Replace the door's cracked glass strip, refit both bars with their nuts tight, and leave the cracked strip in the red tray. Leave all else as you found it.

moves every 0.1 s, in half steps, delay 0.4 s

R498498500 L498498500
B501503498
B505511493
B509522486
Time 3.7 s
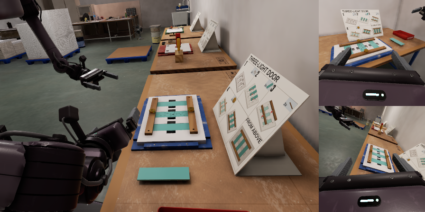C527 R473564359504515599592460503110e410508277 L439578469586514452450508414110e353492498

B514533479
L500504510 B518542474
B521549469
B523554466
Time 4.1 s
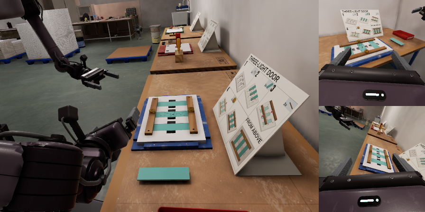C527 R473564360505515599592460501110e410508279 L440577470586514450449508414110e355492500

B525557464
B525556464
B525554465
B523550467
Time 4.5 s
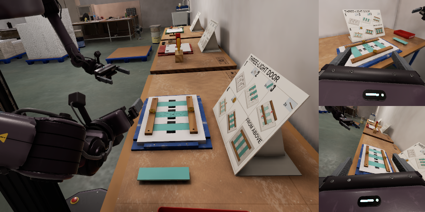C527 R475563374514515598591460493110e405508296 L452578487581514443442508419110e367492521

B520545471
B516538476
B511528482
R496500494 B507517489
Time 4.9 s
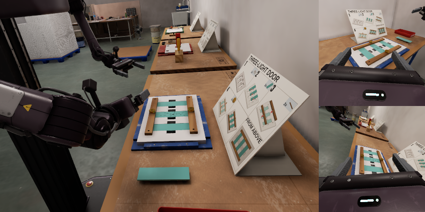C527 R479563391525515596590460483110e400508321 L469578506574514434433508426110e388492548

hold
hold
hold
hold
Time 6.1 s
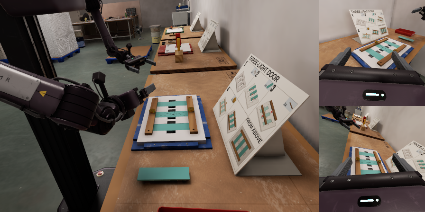C527 R483564401531515594589460477110e399508339 L480578516569514429428508431110e406492567

R555512533441484465500 L515496444561512527500
R563512534432476462500 L512494435571520532460
R565512532430472462460 L508492433573526533460
R563512532432466464460 L504488439569534526469
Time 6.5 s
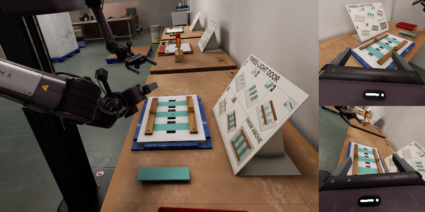C527 R486565402531525592586451485110e400508339 L481578512568527431427513433109e409487570

R561510531435462468471 L503486447564542516500
R563508532435456472500 L506486451557554511500
R565508534436450476500 L508486453553564507500
R568508538438444480500 L510486455547570504500
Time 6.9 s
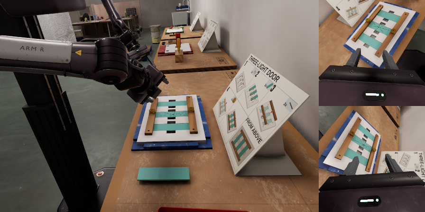C527 R501568410526560575566432531064e411508337 L485576497546572448413525457051e420472576

R568506542440440483500 L510488451540574502500
R561504555445440491500 L505492439537576505500
R549502570450442499500e641444618 L499494428533574507500e623560396
R531500575460450502500e621426611 L495496420527566506500e633518399
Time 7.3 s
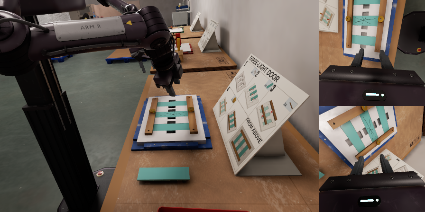C527 R515570418519586547532449580042e436510343 L486573486524592470405528511042e427486571

R517498571472462505500e588430604 L493500418521554506500e638476409
R504500570480472506500e556448607 L489502423519546506500e628454408
R500498564486478505500 L490502433517540507500e600454410
R495498555491482507500 L493502444512534505500e571462419
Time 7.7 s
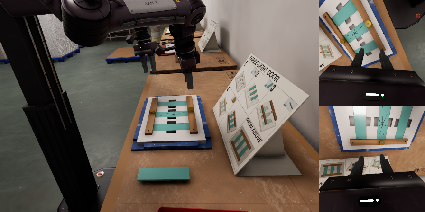C527 R529572432509598516487485598042e467503365 L488571473509599486427516567042e449503553

R495500539492486505500 L494500460508522503500e543476442
R496498522496492502500 L496498476504512504500e523486466
R497498508 L495498490500506502500e509494487
R498498502500500500500
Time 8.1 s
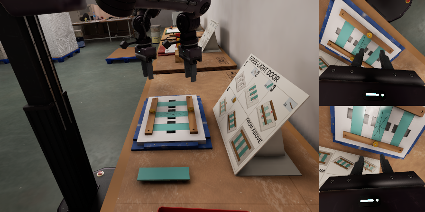C527 R531572446502600503467498594042e481491387 L486572457502600497454503589042e475495533

hold
R496498498 L498500498
hold
hold
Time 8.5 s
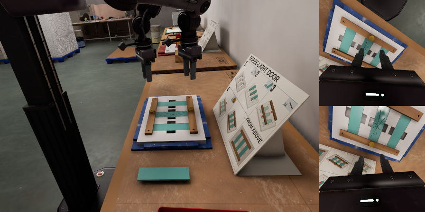C527 R530572451500600500462500593042e482488397 L486572453500600500462500593042e481491524

hold
hold
R496498498 L496496498
R494498499
hold
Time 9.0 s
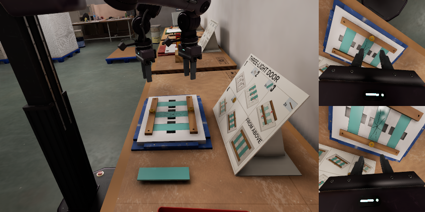C527 R530572451500600500462500593042e482488397 L486572453500600500462500593042e481492524

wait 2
R498502498 L498504500
R498514498e501514506 L498516500e502514498
R496528498e501530506 L496530500e504530498
R496540498e501538506 L498540498e502540496
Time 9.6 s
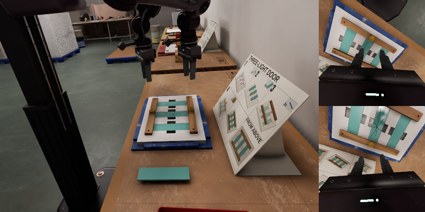C527 R530572451500600500462500593042e482489396 L486572453500600500462500593042e481492524

R498548498e499540508 L500548498e500544496
R498546498e499540508 L498546498e500544498
R496542498e501540506 L496542498e500542498
R496538500e501538506 L498538498e502540498
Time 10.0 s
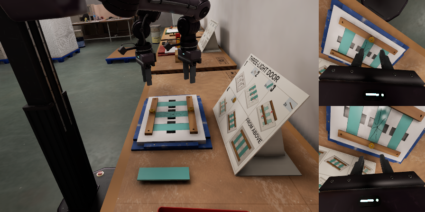C527 R530577451500600500462500593042e482492397 L485577453500600500462500593042e481495524

R496540498e501540506 L498540500e500542498
R498536498e501538506 L498538500e502540498
R498538498e501538506 L498540500e502540498
R498540498e501538506 L498540498e502542498
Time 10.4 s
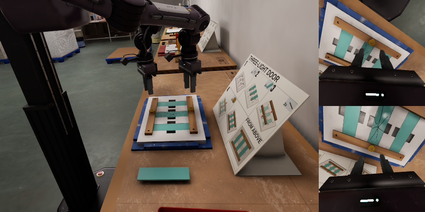C527 R530588451500600500462500593042e482502397 L486588453500600500462500592042e481505524

R496538498e501538506 L498538498e500542498
R496530498e500536504 L498532498e502538498
R498518498e502528502 L498520500e504528498
R498506498
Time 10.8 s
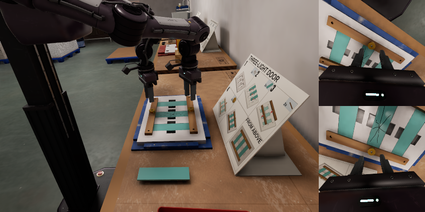C527 R530597451500600500462500593042e482511397 L486597453500600500462500593042e481514524

hold
hold
hold
hold
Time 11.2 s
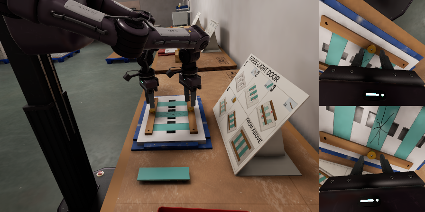C527 R530603451500600500462500593042e482519397 L486603453500600500462500593042e481522524

R498512498 L500512500
R500522500 L500524500502500500500e503498494
R500530500 L500530500e509490491
R500532500 L502532498e511488491
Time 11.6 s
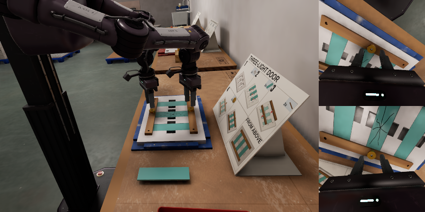C527 R530603451500600500462500593042e482519396 L486603453500600500462500593042e481522524

R498528498 L500528498e507492493
R498518498500498498500 L500518500e506492495
L498508500
R496500498
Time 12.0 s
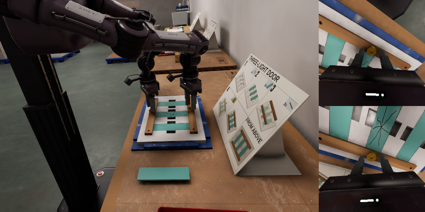C527 R531608451500600500462500593042e481520398 L486609453500600501462499593042e482521523

hold
R498498498500500500472 L498498498500500500472
hold
hold
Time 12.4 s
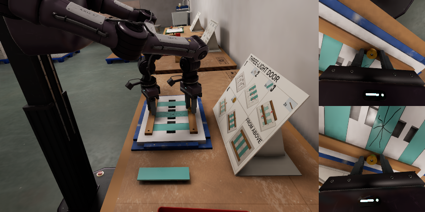C527 R531612451500600500461500592042e481522400 L486612453500600501462499593042e483520522

hold
R496498498
hold
hold
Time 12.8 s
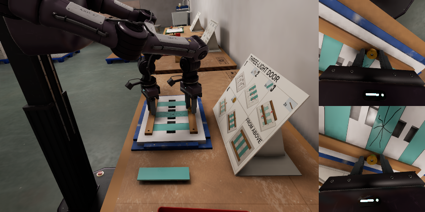C527 R531612451500600500461500592042e481522400 L486612453500600501462499593031e483520522

hold
R496498498500452500500 L498498498500452500500e515472493
R496498498500404500500 L498498500500402500500e523460488
R496498498500388500500 L498500500500388498500
R496498498498386500500 L498500500500388498500
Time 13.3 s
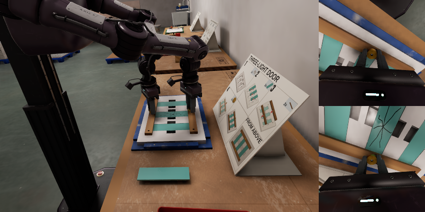C527 R531612451500600500461500592025e481522400 L486612453500600501462499593025e483520522

R496498498498388500500 L498498500500386498500e487522507
R496498498500388500500 L498498500500386498500e496506500
R496498498500386500500 L498498500500388498500e502498500
R496498498500386500500 L496498500500388500500e500500500
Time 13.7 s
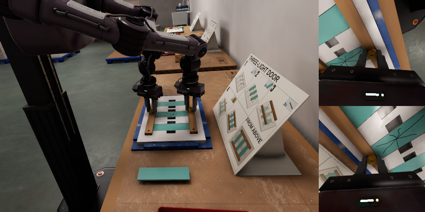C527 R531612451500600500411500547025e482519400 L486612453500600501412500547025e485516521

R496498500500388500500 L496498500500386500500e500500498
R496498500500388498500 L496500500500386500500e500502498
R496498500500386498500 L496500500502388500500e502500496
R494498501500386500500 L494498501502388500500e498504498
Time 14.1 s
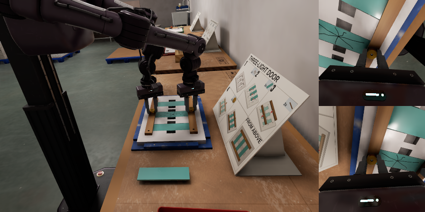C527 R531612451500600500407500462025e484515401 L487612453500600500407500463025e484518522

R494498501500388500500 L494498501500386500500e500500498
R494498501500388500500 L494498499500386500500e500502496
R494498499500386500500 L496498498500388500500e504496496
R496498498500386500500 L496498498500388500500e502498496
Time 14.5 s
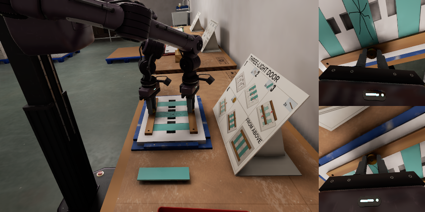C527 R531612451500600500469500405025e485510402 L487612453500600500468500405025e484518522

R496498498500388500500e501484514 L496498498500386500500e502500496
R496498498500388500500e499496510 L496498498500386500500e500504498
R496498498500386500500e499504506 L496498498500386500500e498502498
R496498498500388500500e497504506 L496498498500386500500e502498496
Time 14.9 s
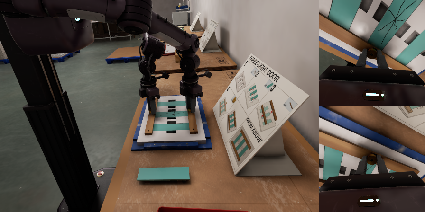C527 R531612451500600500553500415025e487505403 L487612453500600500552500415025e484518522

R496498498500388500500e497504508 L498498496500388500500e502500496
R496498498500386500500 L498498496500388500500e500502496
R496498498500386500500 L498498496500386500500e500502496
R496498498500394500512 L498500498500394500512e504496496
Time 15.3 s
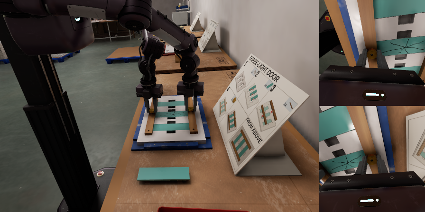C527 R531612451500600500599500486025e487502404 L486612453500600500599500485025e484519522

R496498498500434500500 L500500498500434500500
R496498498500476500500 L500500498502476500500
Le504496496
L498498498500500500500
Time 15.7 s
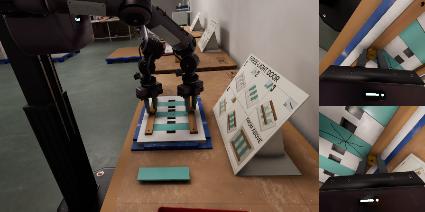C527 R531612451500600500575500566025e487499406 L486612453500600500576500565025e484519522

L498498498
hold
hold
hold
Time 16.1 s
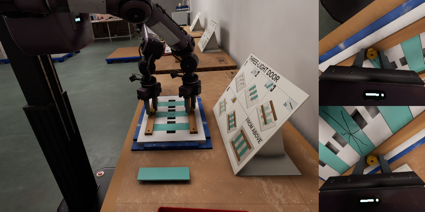C527 R531612451500600500560500580037e487497407 L486612453500600501561500579037e484518522

hold
R498498498500548500500 L498498500500548498500
R498498498500596500500 L498498500500596500500e515470491
R498498498500612500500 L498498498500610500500
R498500498500614500500 L500498498500612500500
R496500498500614500500 L498500500500614500500e517468484
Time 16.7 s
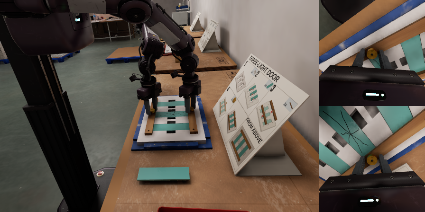C527 R531612451500600500561500579037e487497407 L486612453499600500561500579037e484518522

R496498496500612498500 L498500500500614500500
R498498496500612498500 L498498498500614500500
R498498498500612500500 L498498498500612500500e514464479
R498498498500612500500 L498498500500612500500
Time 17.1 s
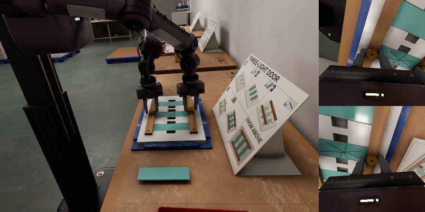C527 R531612451500600500599500511037e487503405 L486612453500600500599500512037e487512520

R496498498500612500500 L498498500500612500500
R496498498500612500500 L498498498500612500500
R498498498500612500500 L498498500500614500500e509462471
R498498498500612500500 L498498500500614500500e506474481
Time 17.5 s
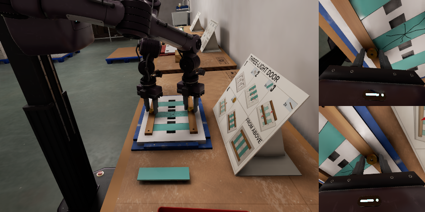C527 R531612451500600500573500432037e486509402 L486612453500600500573500431037e491504516

R498498498500614500500 L498498500500612500500e501494494
R496500498500614500500 L498500500500612500500e500500498
R496500500500612500500 L500498500500614500500e500500500
R496498500500612500500 L498498500500612500500e498508500
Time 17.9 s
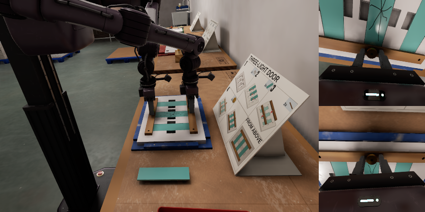C527 R531612451500600500495500400037e484514401 L486612453500600500494500400037e493496510

R496498498500612500500 L498500498500612500500e500500502
R498498498500612500500 L498500498500612500500e500500502
R498498498500612500500 L498498500500614500500e498508502
R496498500500612500500 L498498500500614502500e498508504
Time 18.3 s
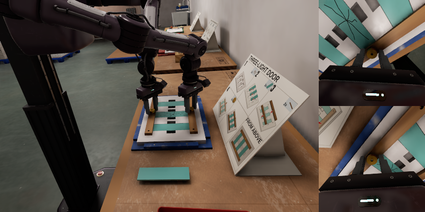C527 R531612451500600500420500440037e482518401 L486612453500600500420500440037e493495510

R496498498500614500500 L498498498500612502500
R496498498500612500500 L498500498500612500500e504478480
R498498498500604500477 L498498498500606500477
R498498498500566500500 L498498500500566500500
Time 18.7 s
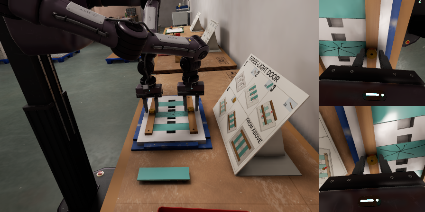C527 R531612451500600500402500522037e480522400 L486612453500600500403500523037e493496510

R496498498500524500500 L498500500500524500500
L498500500
hold
hold
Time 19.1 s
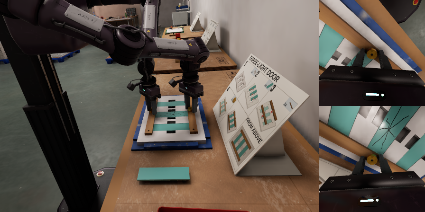C527 R531612451500600500452500588037e478525401 L486612453500600501453499588037e494492507

hold
hold
hold
hold
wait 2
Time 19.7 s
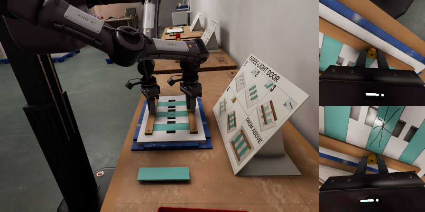C527 R531612451500600500461500592027e478526400 L486612453500600500462499593027e494491506

R500496498500452500500 L498498500500452500500
R500496498500404500500 L498498500500402498500
R498496498500388498500 L498498500500388498500
R498496498500386498500 L498498500500388500500
R498496498500386498500 L498498500500388500500
R498496498500386498500 L498498500500386498500
R498496498500386498500 L498498500500386498500
